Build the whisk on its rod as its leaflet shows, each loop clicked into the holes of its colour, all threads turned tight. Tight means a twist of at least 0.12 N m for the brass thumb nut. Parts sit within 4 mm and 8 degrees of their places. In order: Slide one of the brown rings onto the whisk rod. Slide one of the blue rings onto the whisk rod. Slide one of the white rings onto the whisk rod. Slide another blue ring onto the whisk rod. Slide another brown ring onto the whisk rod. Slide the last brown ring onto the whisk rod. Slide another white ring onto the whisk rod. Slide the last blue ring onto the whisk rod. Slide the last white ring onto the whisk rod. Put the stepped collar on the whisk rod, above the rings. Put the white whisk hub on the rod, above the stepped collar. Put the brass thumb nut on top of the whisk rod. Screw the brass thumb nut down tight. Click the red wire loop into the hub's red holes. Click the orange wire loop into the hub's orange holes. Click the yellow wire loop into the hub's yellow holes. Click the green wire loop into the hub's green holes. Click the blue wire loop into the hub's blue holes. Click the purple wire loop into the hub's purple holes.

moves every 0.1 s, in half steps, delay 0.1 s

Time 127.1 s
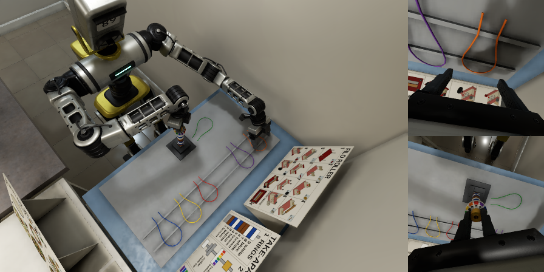C564 R485695356500600500548500588021e424647318 L586732360535587464571500571098e520693434

R500500498500600500500
R500500500500486500500
hold
hold
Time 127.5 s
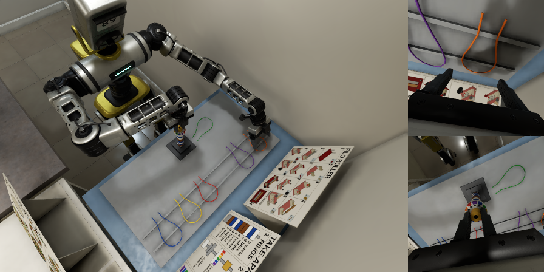C564 R485695356500600500567500574021e424646318 L586732360535587464571500571098e520693433

hold
hold
R500500500500522500494
R500500500500540500500
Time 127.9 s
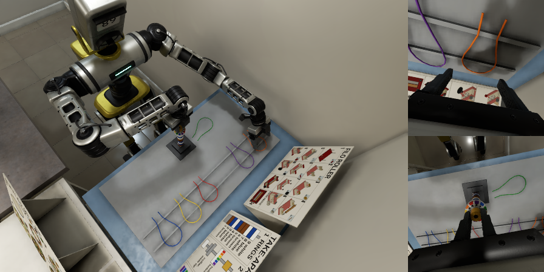C564 R485695356500600500571500570021e424646318 L586732360535587464571500571098e520693433

R500500500500530500500
hold
R500500500
hold
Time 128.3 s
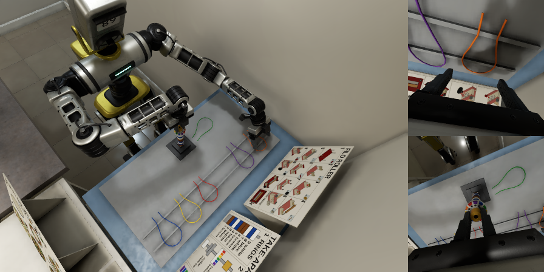C564 R485695356500600500579500561021e424646318 L586732360535587464571500571098e520693433

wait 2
R500500500500522500500
R500500500500540500500
R500500500500530500500
hold
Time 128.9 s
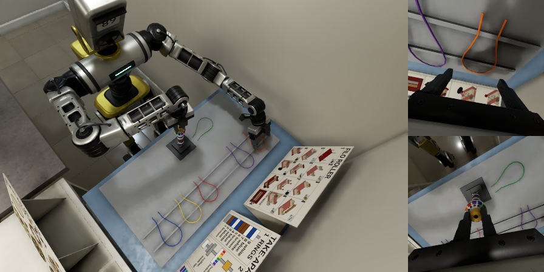C564 R485695356500600500589500546022e424646318 L586732360535587464571500571098e520693433

hold
R500500500500522500500
R500500500500540500500e501488504
R500500500500530500500
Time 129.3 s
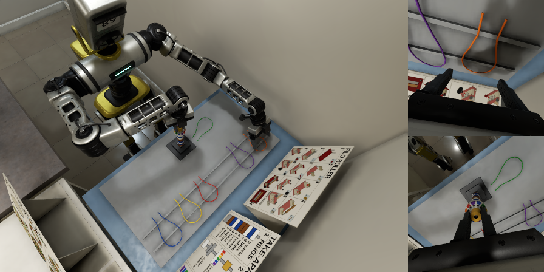C564 R485695356500600500594500535022e424645318 L586732360535587464571500571098e520693433

hold
hold
R500500500500520500500
R500500500500538500500
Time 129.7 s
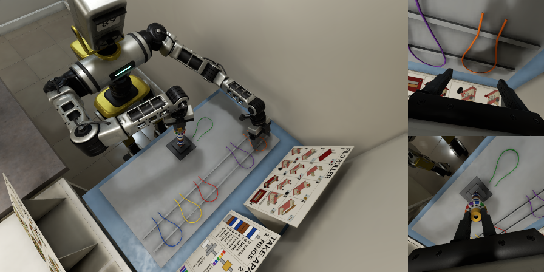C564 R485696356500600500597500524022e423644318 L586732360535587464571500571098e520693433

R500500500500528500500
R500500500500510500500
hold
hold
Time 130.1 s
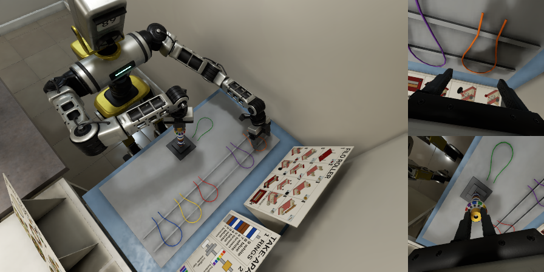C564 R485696356500600500600500507021e423644318 L586732360535587464571500571098e520693434

R500500500500500500515
hold
hold
hold
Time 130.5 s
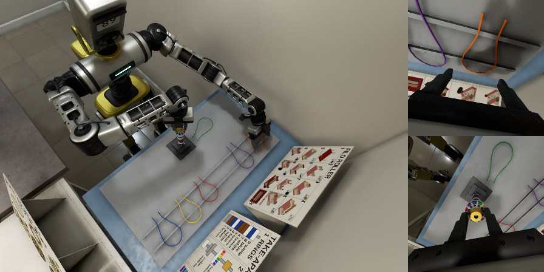C564 R485696356500600500600500507036e423644318 L586732360535587464571500571098e520693434

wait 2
R500500500500452500495
R500500500500402500500
R500500500500388500500e502510498
R500500500500386500500
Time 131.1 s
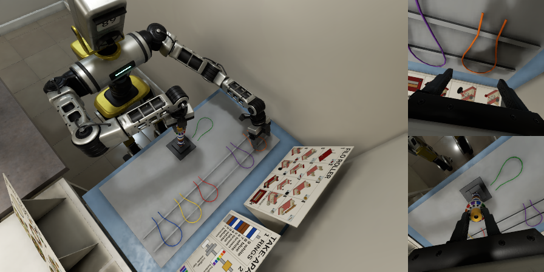C564 R485695356500600500580500561031e424646318 L586732360535587464571500571098e520693433

R500500500500386500500
R500502500500386500500
R500500500500386500500e502508500
R500500500500386500500
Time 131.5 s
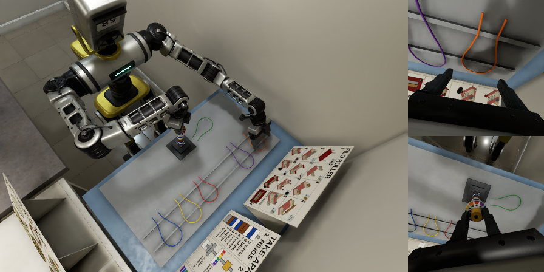C564 R485696356500600500504500600031e424649317 L586732360535587464571500571098e520693433

R500498500500386500500
R500500500500394500500
R500502500500436500500
R500500500500478500500e498494500
